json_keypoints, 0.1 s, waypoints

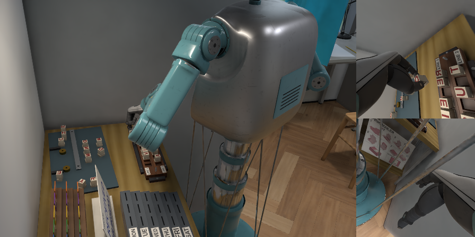R 161 -151 -5, -11 -10 -99, 76 63 -15, 96, tips 15 -12 123, 21 106 124, 4 106 125. L 311 276 88, -1 29 -96, -100 -4 0, 6, tips 15 -32 124, 16 -62 125, 7 -45 63. Base. Camera -578 987 869, 57 -63 -53, -71 -70 7
{"right": {"points": [174.5, -138.9, 113.8, 116.9, -187.4, 3.8, 205.0, -114.0, -13.6], "thumb": [15.0, -12.0, 123.1], "index": [21.2, 105.6, 124.2], "middle": [4.0, 106.3, 125.3]}, "left": {"points": [312.5, 241.2, 203.4, 298.5, 275.1, 88.4, 324.4, 276.2, 88.5], "thumb": [15.2, -32.3, 124.0], "index": [15.7, -61.7, 125.3], "middle": [6.8, -44.8, 62.8]}, "base": [0.0, 0.0, 0.000]}

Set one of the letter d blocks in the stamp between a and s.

{"right": {"points": [175.0, -138.3, 113.6, 116.6, -186.6, 3.8, 205.1, -113.7, -13.9]}, "left": {"points": [283.2, 236.4, 202.3, 259.3, 264.3, 87.6, 277.6, 272.5, 87.5], "thumb": [16.5, -46.9, 119.8], "index": [17.8, -47.4, 120.4], "middle": [6.7, -43.8, 63.9]}, "base": [-0.1, -0.2, 0.000]}
